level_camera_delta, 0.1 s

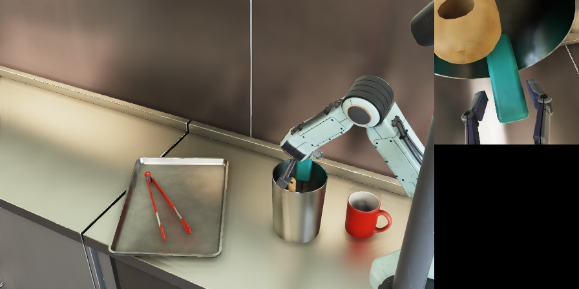R 187 773 1029, 24 66 71, -94 -1 33, 52. Camera 975, -2 58 81, 100 4 0

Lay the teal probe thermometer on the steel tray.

R500500500500500500460
